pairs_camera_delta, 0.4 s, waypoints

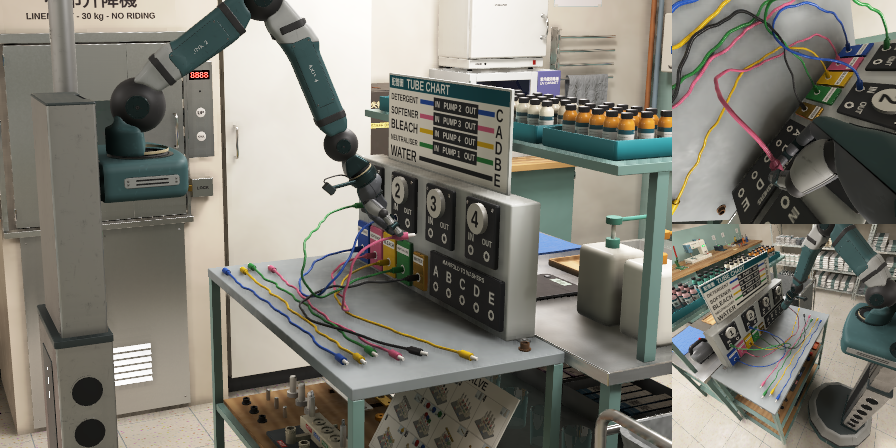R 139 22 2148, 61 71 -35, 12 36 93, 2, tips 15 35 124, 16 60 125, 7 45 62. Camera 707, 0 -98 -22

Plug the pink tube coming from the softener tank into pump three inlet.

position x=-12 y=-13 z=+79 rotation rx=-9.0 ry=-20.8 rz=-0.9 grip=-2 thumb thumb_x=+3 thumb_y=+26 thumb_z=-11 index index_x=+5 index_y=-26 index_z=-12 middle middle_x=+0 middle_y=+0 middle_z=+1
